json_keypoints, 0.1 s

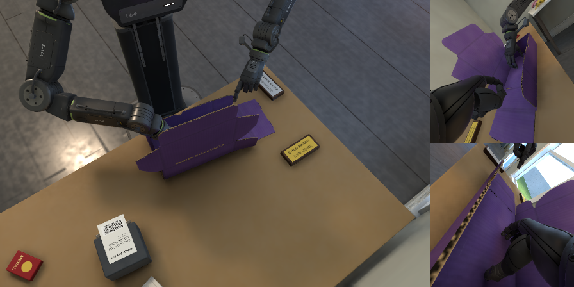R 448 -50 15, 21 -4 -98, 27 96 1, 70, tips 13 -2 105, 18 80 105, 3 81 105, -11 81 102, -23 80 90. L 362 216 88, 20 -14 -97, -64 73 -24, 0, tips 27 -66 80, 25 -93 102, 4 -34 53, -9 -31 49, -18 -31 46. Base. Camera 970 -151 1038, -43 19 -88, 38 92 1
{"right": {"points": [423.0, -44.5, 131.8, 436.2, -93.2, 14.0, 460.2, -6.3, 15.2], "thumb": [12.6, -2.2, 104.6], "index": [17.6, 80.5, 105.2], "middle": [3.3, 80.6, 105.1], "ring": [-10.7, 81.3, 102.1], "little": [-23.0, 79.7, 89.9]}, "left": {"points": [338.2, 232.8, 204.2, 355.8, 223.3, 85.4, 368.5, 208.6, 90.2], "thumb": [27.3, -65.7, 79.6], "index": [24.6, -92.8, 101.7], "middle": [4.2, -33.5, 53.5], "ring": [-8.6, -31.4, 49.3], "little": [-18.5, -30.8, 46.3]}, "base": [0.0, 0.0, 0.000]}

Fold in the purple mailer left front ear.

{"right": {"points": [423.7, -43.7, 121.5, 436.0, -94.4, 4.2, 460.2, -6.5, 4.2], "thumb": [14.0, -0.9, 105.0], "index": [20.5, 85.2, 104.5], "ring": [-10.7, 80.7, 102.0], "little": [-23.1, 81.5, 88.8]}, "left": {"points": [297.1, 249.7, 170.8, 315.0, 255.8, 51.8, 329.1, 241.5, 55.0], "thumb": [27.8, -65.8, 79.8], "index": [24.6, -92.6, 101.8], "middle": [4.2, -33.6, 53.4], "ring": [-8.7, -31.5, 49.2], "little": [-18.5, -31.8, 45.4]}, "base": [0.0, -0.1, 0.000]}
